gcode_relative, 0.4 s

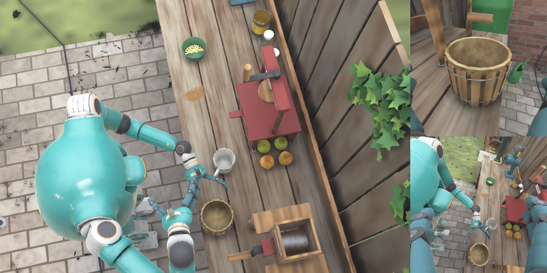R 294 -177 653, 2 85 -52, 95 14 28, 126, tips 0 -75 146, 12 74 147, -12 74 147. L 413 -97 110, 26 -93 -26, -96 -27 0, 126, tips 0 94 132, 12 -93 134, -12 -93 134. Camera 340 -515 2024, 6 34 -94, 98 -20 -1

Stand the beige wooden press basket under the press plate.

T2 G91 G1 X15.4 Y-52.9 Z-19.5
T2 M100 (thumb) 0.0 -5.1 3.7
T2 M100 (index) 0.0 3.2 1.6
T2 M100 (middle) 0.0 3.2 1.6
